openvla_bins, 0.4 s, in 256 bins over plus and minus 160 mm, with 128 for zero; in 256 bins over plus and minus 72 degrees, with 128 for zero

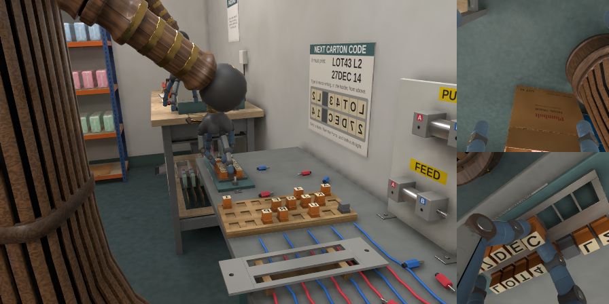R -38 29 1264, 5 95 29, 92 -15 36, 15, tips 0 -17 178, 116 0 177, 0 17 178, -116 0 177. L -201 -227 1609, 5 95 30, 93 7 -37, 195, tips 0 110 179, 110 0 179, 0 -110 179, -110 0 179. Base. Camera 1271, -5 -95 -30

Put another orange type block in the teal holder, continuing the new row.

128 135 130 128 128 128 0 128 128 128 128 128 128 128 128 128 128 128 128 128 128 128 128 128 128 255 128 128 128 128 128 128 128 128 128 128 128 128 128 128 128
